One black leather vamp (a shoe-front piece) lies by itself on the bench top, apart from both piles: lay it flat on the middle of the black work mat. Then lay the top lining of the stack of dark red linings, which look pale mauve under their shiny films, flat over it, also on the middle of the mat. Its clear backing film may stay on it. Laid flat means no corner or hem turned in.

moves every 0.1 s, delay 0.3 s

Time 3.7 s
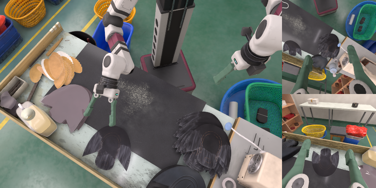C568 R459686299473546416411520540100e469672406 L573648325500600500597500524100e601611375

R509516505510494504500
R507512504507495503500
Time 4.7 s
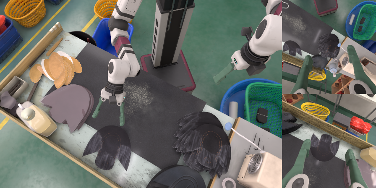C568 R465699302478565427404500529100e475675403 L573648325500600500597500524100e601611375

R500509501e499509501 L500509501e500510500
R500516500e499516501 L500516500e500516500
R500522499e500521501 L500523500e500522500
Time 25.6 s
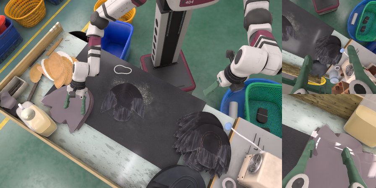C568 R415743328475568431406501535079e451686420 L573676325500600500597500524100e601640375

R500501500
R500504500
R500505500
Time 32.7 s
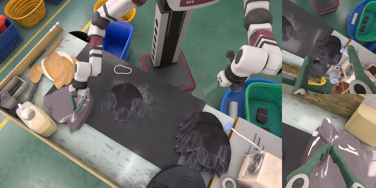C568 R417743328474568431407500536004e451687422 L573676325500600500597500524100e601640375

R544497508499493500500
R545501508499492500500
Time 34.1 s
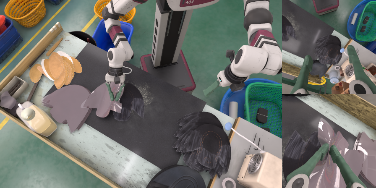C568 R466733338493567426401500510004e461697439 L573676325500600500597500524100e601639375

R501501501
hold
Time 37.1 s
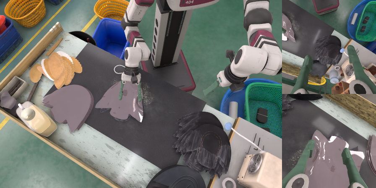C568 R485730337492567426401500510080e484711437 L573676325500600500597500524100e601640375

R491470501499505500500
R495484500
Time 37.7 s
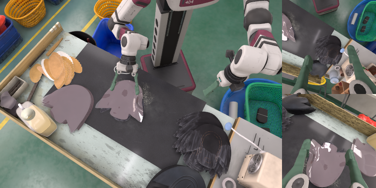C568 R480709338486565425402501519100e469704429 L573676325500600500597500524100e601640375

hold
hold
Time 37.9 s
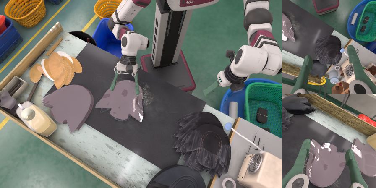C568 R480709338486565425402501519100e468704429 L573676325500600500597500524100e601640375

hold
hold
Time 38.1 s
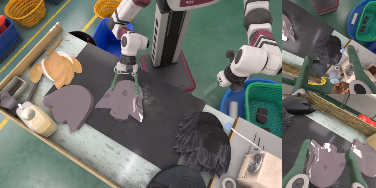C568 R480709338486564425402501519100e469704429 L573676325500600500597500524100e601640375

hold
hold
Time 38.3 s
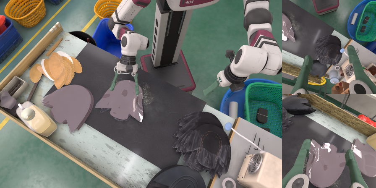C568 R480709338486564425402501519100e469704429 L573676325500600500597500524100e601640375

hold
hold
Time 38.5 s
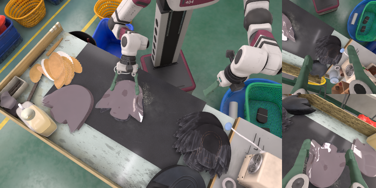C568 R480709338486564425402501519100e469704429 L573676325500600500597500524100e601640375

hold
hold
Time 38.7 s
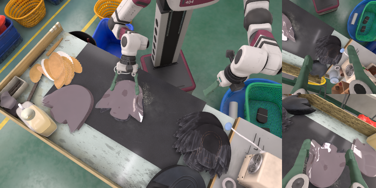C568 R480709338486564425402501519100e469704429 L573676325500600500597500524100e601640375

done
